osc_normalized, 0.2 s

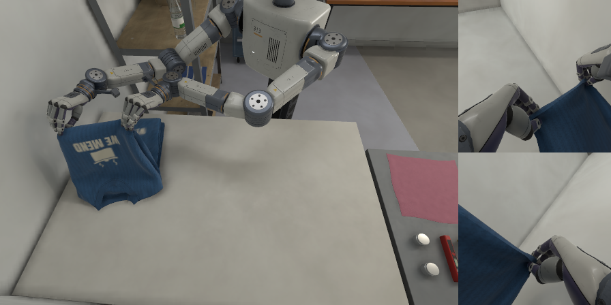R 866 -276 1064, 77 32 -56, 50 24 83, 0, tips 20 47 121, 22 63 128, 4 48 123, -12 47 122, -28 49 109. L 721 -128 1076, 85 8 -52, -51 -11 -85, 2, tips 13 -31 123, 22 -48 125, 2 -48 126, -13 -47 121, -28 -87 110. Base. Camera 852 447 1641, -39 -37 -84, -66 76 -2

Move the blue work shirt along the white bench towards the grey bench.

[-0.101, -0.106, -0.116, -0.041, 0.025, 0.005, 1.00, 0.000, 0.000, 0.000, 0.000, 0.000, 0.000, 0.000, 0.000, 0.000, 0.000, 0.000, 0.000, 0.000, 0.000, 0.000, -0.102, -0.106, -0.122, -0.041, 0.045, 0.014, 1.00, 0.000, 0.000, 0.000, 0.000, 0.000, 0.000, 0.000, 0.000, 0.000, 0.000, 0.000, 0.000, 0.000, 0.000, 0.000, 0.000, 0.000, 0.000]
